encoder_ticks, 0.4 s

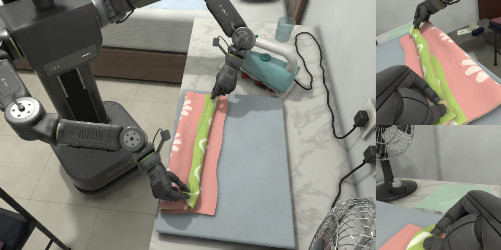R joints 85 6 -90 53 -151 48 -55, 771 21 816, 54 52 -66, 77 -62 14, 0, tips 16 32 104, 14 45 104, 5 38 53, -9 36 47, -18 35 42. L joints -48 132 19 76 -3 59 119, 534 322 817, -27 -26 -93, -68 73 0, 0, tips 14 -45 101, 12 -57 105, 5 -38 53, -8 -36 47, -18 -35 43. Torso joints 501. Camera 1042 -182 1555, -48 37 -79, 61 79 0
3012,2117,1025,2656,325,2597,1422,0,16,32,104,14,45,104,5,38,53,-9,36,47,-18,35,42,1501,3555,2260,2910,2010,2723,3401,0,14,-45,101,12,-57,105,5,-38,53,-8,-36,47,-18,-35,43,501

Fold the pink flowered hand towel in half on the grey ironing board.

3011,2092,1025,2607,333,2580,1408,0,18,63,86,20,19,87,5,38,54,-9,36,47,-18,35,42,1499,3555,2260,2903,2010,2730,3399,0,17,-65,87,18,-26,91,5,-37,53,-9,-36,48,-18,-34,44,501
